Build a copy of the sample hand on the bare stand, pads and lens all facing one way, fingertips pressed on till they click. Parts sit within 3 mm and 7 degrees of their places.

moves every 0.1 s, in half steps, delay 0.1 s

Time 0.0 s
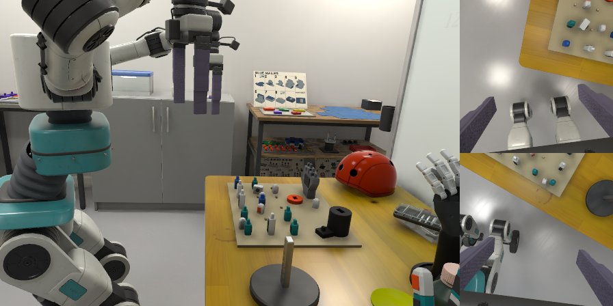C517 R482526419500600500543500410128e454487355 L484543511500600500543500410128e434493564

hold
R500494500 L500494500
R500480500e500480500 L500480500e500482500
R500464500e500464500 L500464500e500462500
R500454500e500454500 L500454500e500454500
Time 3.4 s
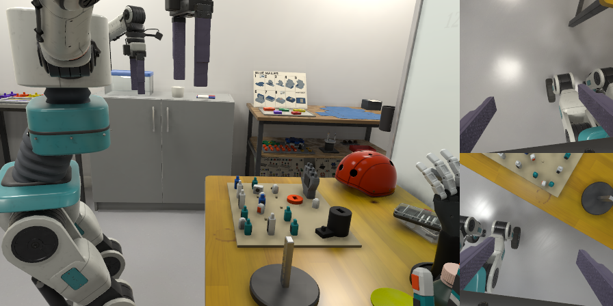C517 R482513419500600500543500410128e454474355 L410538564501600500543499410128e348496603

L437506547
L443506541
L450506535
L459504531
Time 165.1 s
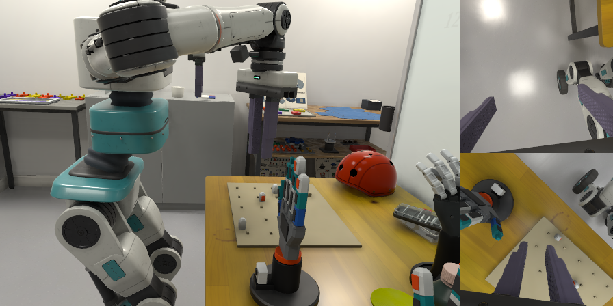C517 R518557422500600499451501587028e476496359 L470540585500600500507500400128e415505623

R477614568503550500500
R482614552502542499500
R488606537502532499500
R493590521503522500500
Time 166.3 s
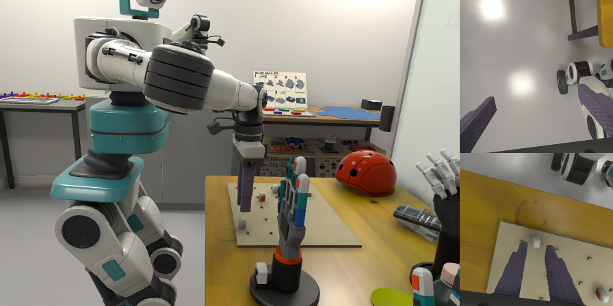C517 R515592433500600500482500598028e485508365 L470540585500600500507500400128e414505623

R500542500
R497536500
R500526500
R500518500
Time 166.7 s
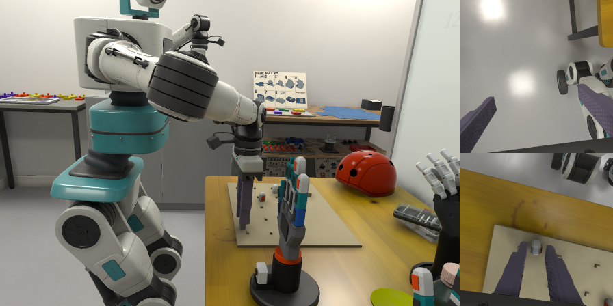C517 R514599433500600500482500598028e486510366 L470540585500600500507500400128e414505623

R500512500500500500472
hold
hold
hold
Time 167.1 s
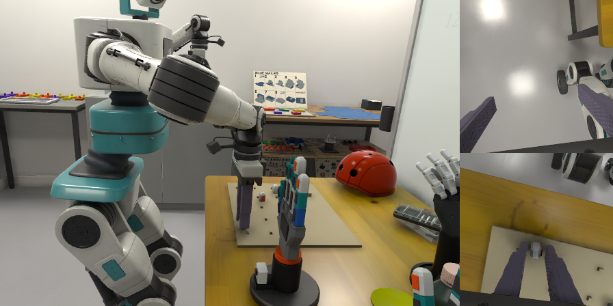C517 R514600433500600500482500598017e486511367 L470540585500600500507500400128e414505623

hold
hold
R500496500
R502478499
R502452496500498500500
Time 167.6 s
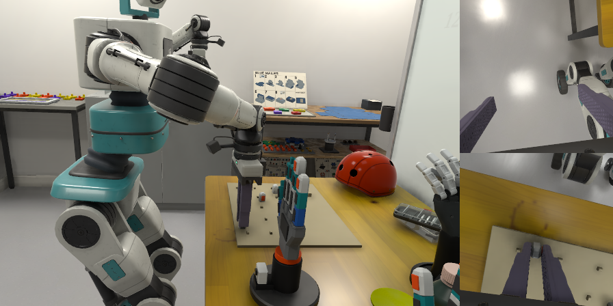C517 R515597433500600500482500598017e486510366 L470540585500600500507500400128e414505623

R504418489500486500500
R507394479500474500500
R513384465500464500500e467452477 Le500502500
R516382452500456503500
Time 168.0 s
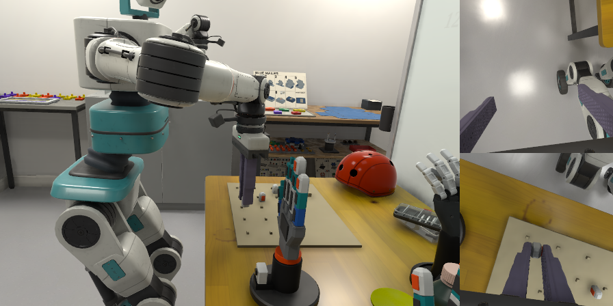C517 R517574427501600500461500592017e480502362 L470540585500600500507500400128e415505623

R522384443500452503500
R524390433498448501500
R525396425498444501500
R529402420498440501500
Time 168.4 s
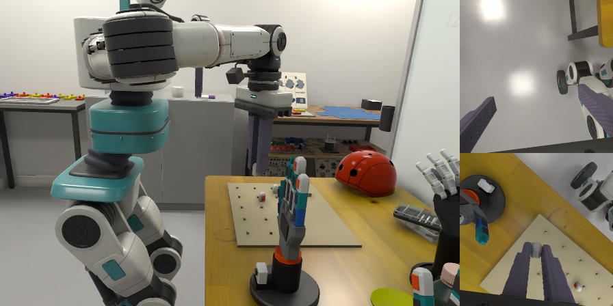C517 R521553414500600501432500574017e472497357 L470540585500600500507500400128e415505623

R533408411498438501500
R535414407498434501500
R533426406499430498500
R533442409499428498500e494486499
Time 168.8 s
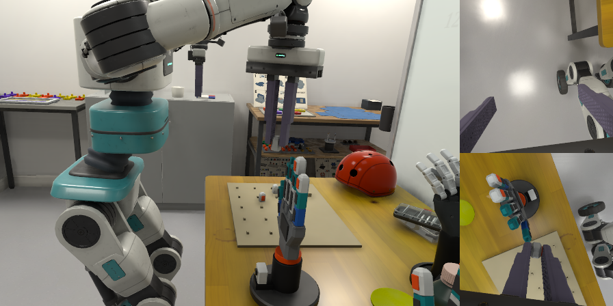C517 R529533392500600501403500526017e469494356 L470540585500600500507500400128e415505623

R528472422497434500500e501490502
R523500442497444500500e500498500
R514522466497466500500
R505530486
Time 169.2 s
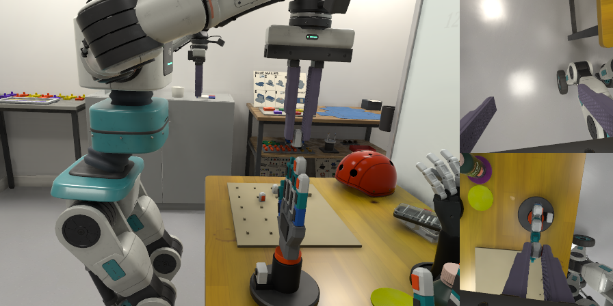C517 R533533382499600501400499493017e468493356 L470540585500600500507500400128e414505623

R500522497499498498500
R500508500
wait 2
R500502500
R501504502
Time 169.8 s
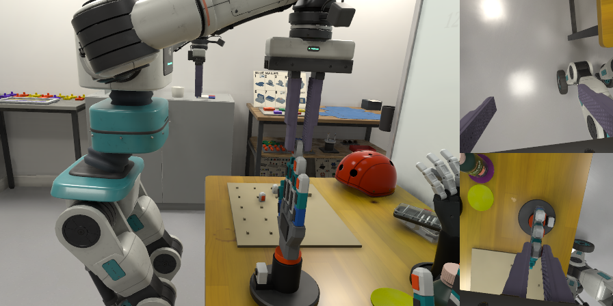C517 R533535382500600500400500492017e467494355 L470540585500600500507500400128e414505623

R501508502
R501510502
R500510500
R500510500
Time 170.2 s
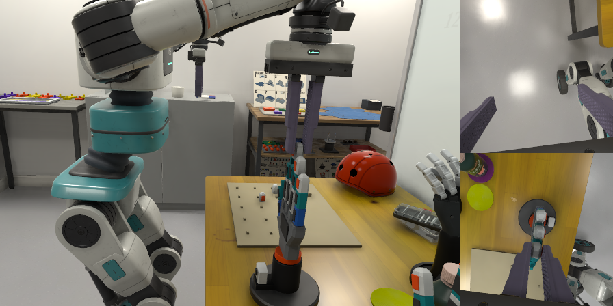C517 R533537382500600500400500492017e467495355 L470540585500600500507500400128e414505623

R500512500
R500514500
R499516498
R499518498
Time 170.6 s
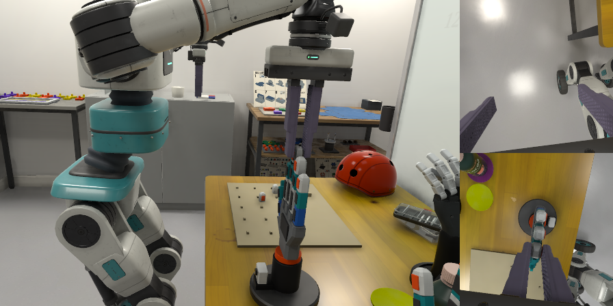C517 R533539382501600500400501492017e467495355 L470540585500600500507500400128e414505623

R499520498
R500518500
R500520500
hold
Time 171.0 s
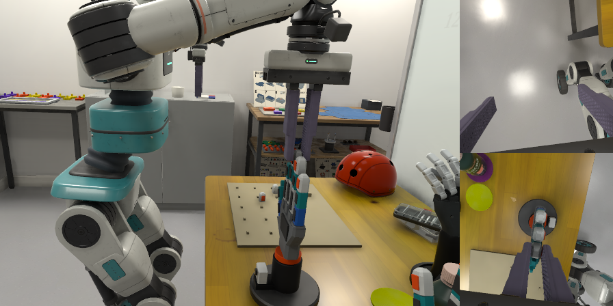C517 R533540382501600500400501492017e466496355 L470540585500600500507500400128e414505623

hold
R500510497
R500502497500500503515
R500502497501500502511
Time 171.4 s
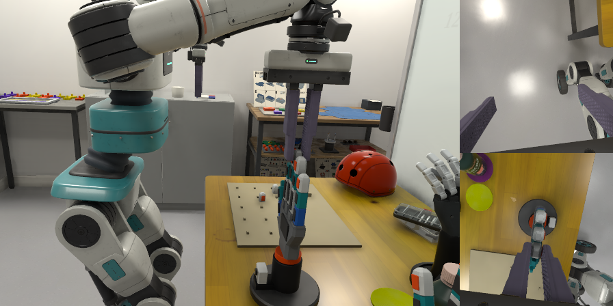C517 R533540382500600500400500492017e467496355 L470540585500600500507500400128e414505623

hold
hold
hold
hold
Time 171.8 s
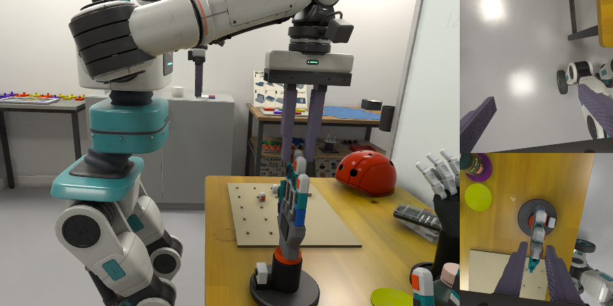C517 R533540382500600501400500492028e466496355 L470540585500600500507500400128e414505623

R500496500
R500480500
R500464503500502500500
R503464513500516500500
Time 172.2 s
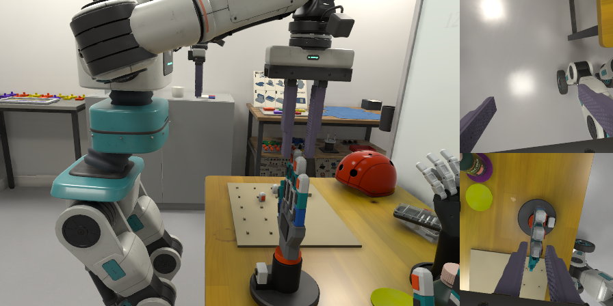C517 R533536382500600501400500493028e467495355 L470540585500600500507500400128e414505623

R504474528498532501500
R505490549498552501500
R505504569500568500500
R508514585500574500500e532488518
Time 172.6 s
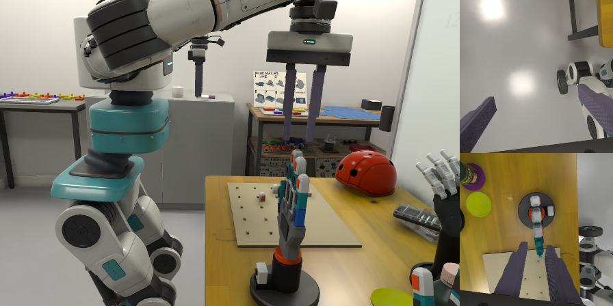C517 R534533392500600500404500529028e473493358 L470540585500600500507500400128e414505623

R508522595500574500500e538486523
R508528602500576500500e546488530
R508532605503576500500
R509534607503578500500
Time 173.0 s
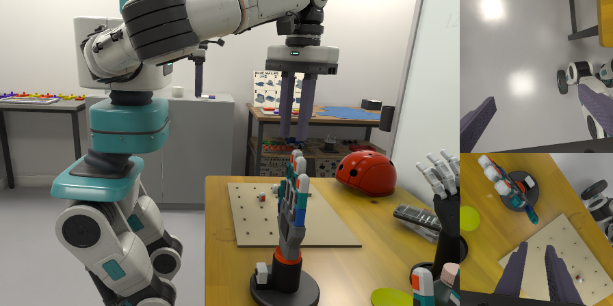C517 R536539414500600500435500576028e483490365 L470540585500600500507500400128e415505623

R510538608500578500500
R509542609500576500500
R510544611502576499500
R510548611502578499500e555500564
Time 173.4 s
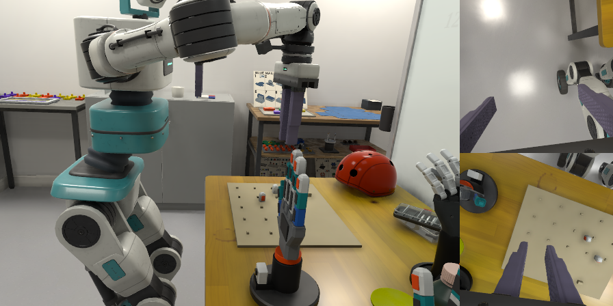C517 R538548438500600499487501599028e496490377 L470540585500600500507500400128e415505623

R510550611502578499500e554498572
R510554608502578499500
R509556607502576499500
R511560605502576499500
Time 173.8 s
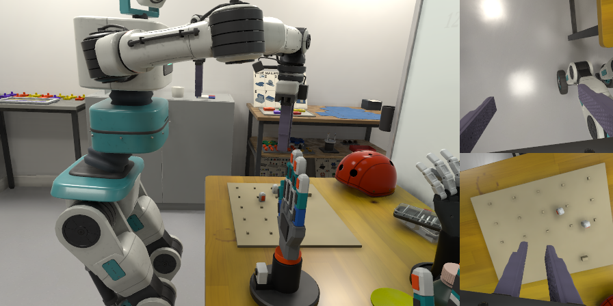C517 R540560462500600500543500590028e507491394 L470540585500600500507500400128e415505623

R510564601500578500500
R509568597500578500500
R509572589502576499500
R508574572500570497500
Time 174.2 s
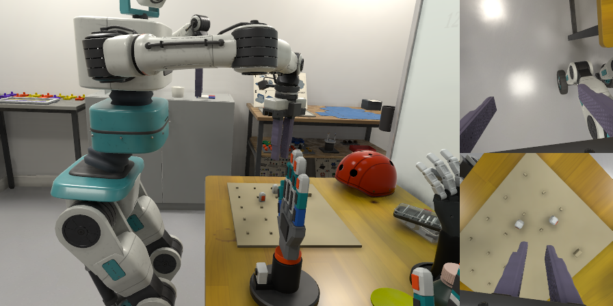C517 R542576485499600500589501546028e514498414 L470540585500600500507500400128e415505623

R508570552500560497500
R506556531502538499500
R503540513502516499500
R502520503502506499500
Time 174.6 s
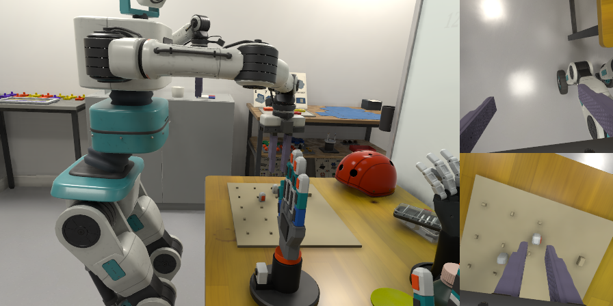C517 R543587491500600500597500524028e515504423 L470540585500600500507500400128e415505623

R500506500
hold
hold
R502516499500498500500
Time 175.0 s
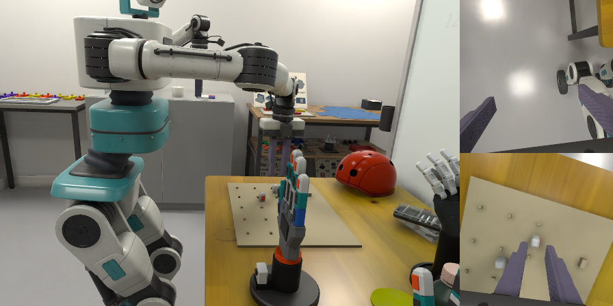C517 R543588491500600500597500523028e515505422 L470540585500600500507500400128e414505623

R500534497
R499548498
R500550500
R500544500
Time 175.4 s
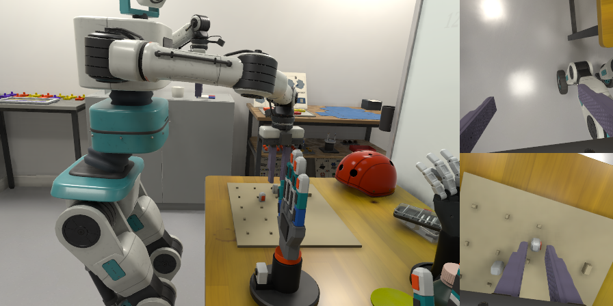C517 R543598491500600500597500524028e515510423 L470540585500600500507500400128e414505623

R502534499
R500522500
R500512500500500500472
R500506500
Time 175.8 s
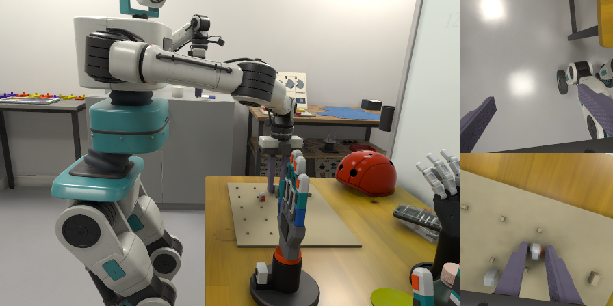C517 R543602490500600500597500524028e515513424 L470540585500600500507500400128e414505623

hold
hold
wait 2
R500496500
R500478497
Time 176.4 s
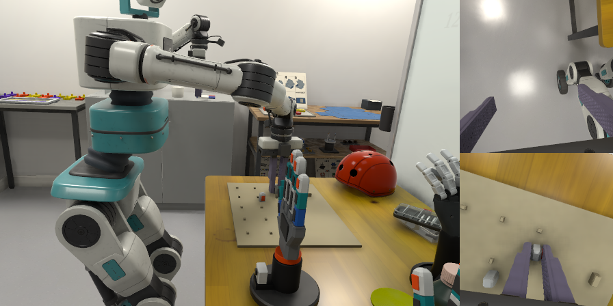C517 R543602490500600500597500524017e515513424 L470540585500600500507500400128e414505623

R499454493500494500500
R498426474500468500500e501450462
R496408452500442500500
R493402432500428500500
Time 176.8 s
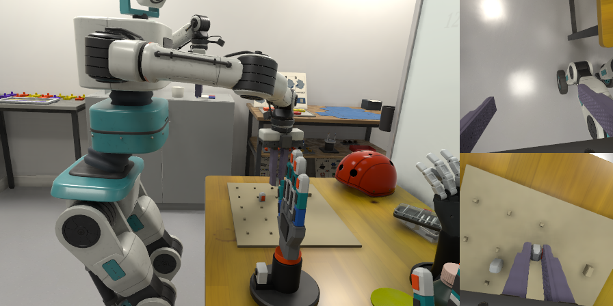C517 R542590487501600500592499539017e515504416 L470540585500600500507500400128e415505623

R492408418498424501500
R492414408498424501500
R490420402500422503500
R490426399500422503500
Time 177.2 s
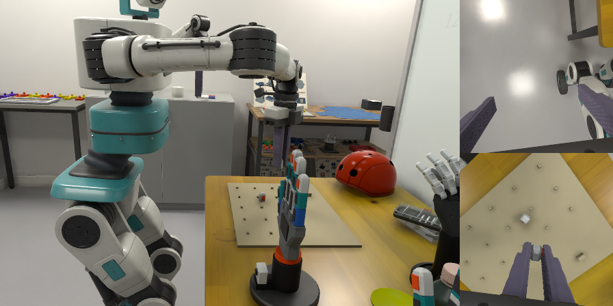C517 R541571469501600501557499582017e509494397 L470540585500600500507500400128e415505623

R489430397498422501500
R489432395498422501500
R491436393498422501500
R490440392498422501500e442484431
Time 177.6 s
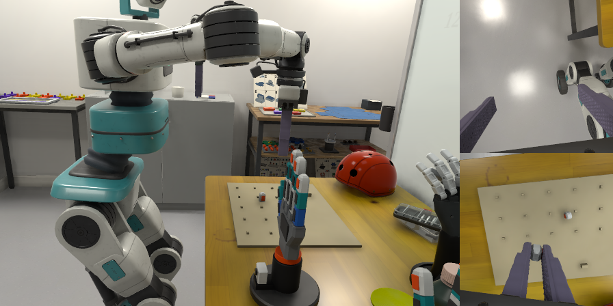C517 R538555446500600501501499600017e498491379 L470540585500600500507500400128e415505623

R490442392498422501500
R489446395498424501500
R490450396500424500500
R492454398500424500500
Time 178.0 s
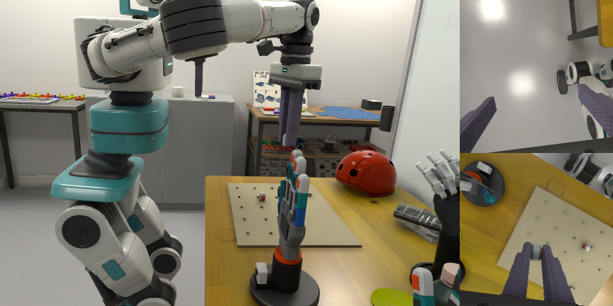C517 R536542420500600501440499580017e485490366 L470540585500600500507500400128e415505623

R490458399498424501500
R491464403497422500500
R491468411497422500500
R492476418498424501500
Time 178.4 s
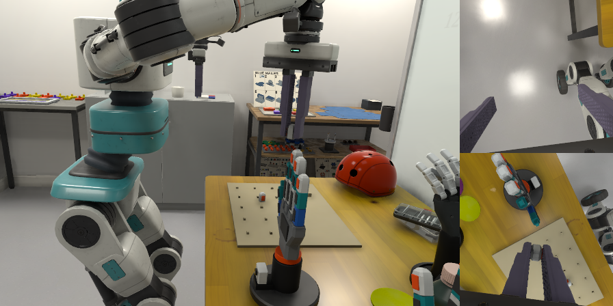C517 R534533399500600501406500534017e475491359 L470540585500600500507500400128e415505623

R493488429500430500500
R496508452500446500500e475504487
R498524474497466500500
R501532489497484500500
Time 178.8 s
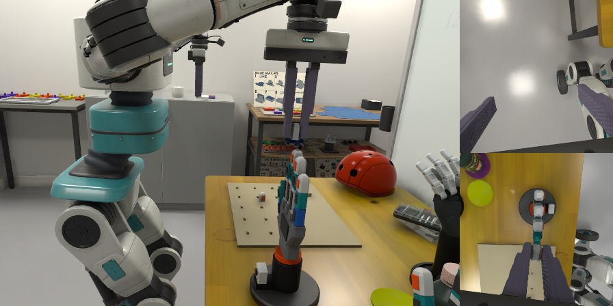C517 R532534388500600500400500494017e469493357 L470540585500600500507500400128e415505623

R500534497
R500520500
R500506500
hold
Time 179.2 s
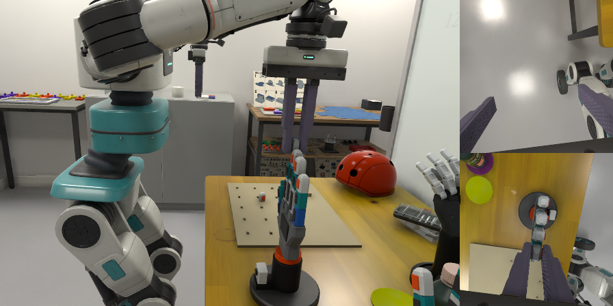C517 R533539388500600500400500492017e469494356 L470540585500600500507500400128e415505623

hold
R500502500
R500504500500498500500
R500508500
R500510500
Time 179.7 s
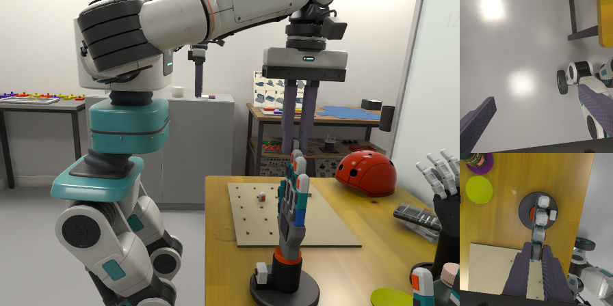C517 R533540388500600500400500491017e468495356 L470540585500600500507500400128e415505623

R500510500
R500510500
R500512500
R500514500
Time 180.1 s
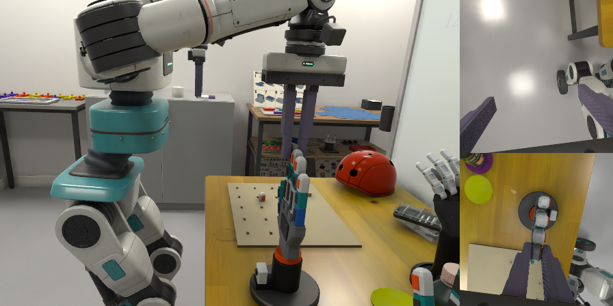C517 R533542388500600500400500491017e468495356 L470540585500600500507500400128e415505623

R500514500
R499518498
R499520498501500502500
R499520498
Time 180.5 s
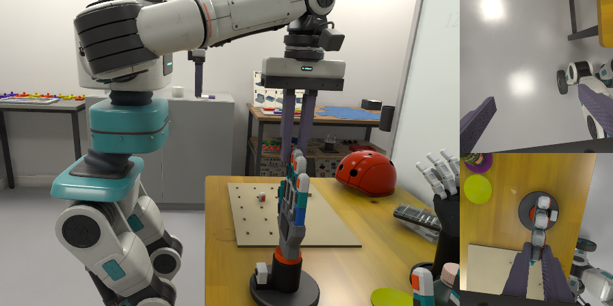C517 R533543388500600500400500491017e468496355 L470540585500600500507500400128e415505623

R499518498
hold
hold
R500510497
R500504497500500503515
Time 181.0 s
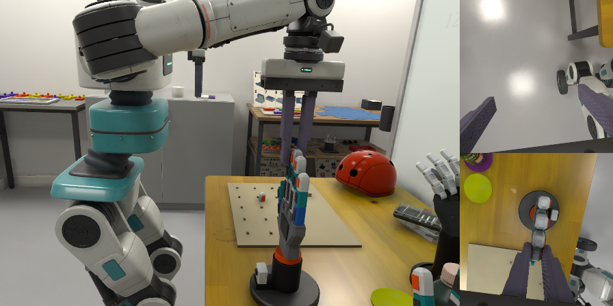C517 R532543388500600501400500491017e468496355 L470540585500600500507500400128e414505623

R500502497500500500511
R499502498500500500500
hold
hold
